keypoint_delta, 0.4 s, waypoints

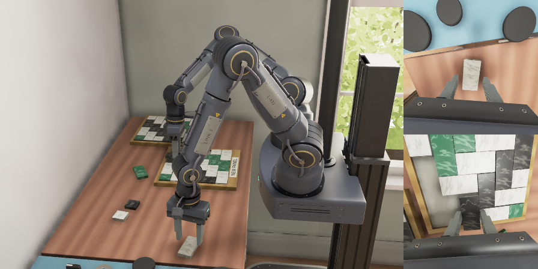R -109 812 1487, -1 99 -11, -14 -11 -98, 39. L -49 824 1007, 0 100 0, -93 0 37, 52. Base. Camera 864, -1 44 90, 100 2 0

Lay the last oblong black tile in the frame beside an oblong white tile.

R501508501499498492502500507 L500500500 B500500500
